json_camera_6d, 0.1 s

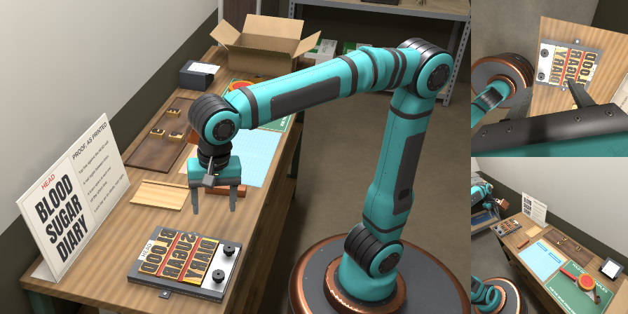R -48 110 1131, -2 82 57, -99 6 -12, 70. Camera 942, 2 -82 -57
{"arm": {"position": [-0.048, 0.110, 1.131], "rotation": [0.134, 0.565, -0.814, -0.991, 0.057, -0.124], "gripper": 0.070}}

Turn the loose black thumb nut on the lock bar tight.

{"done": true}
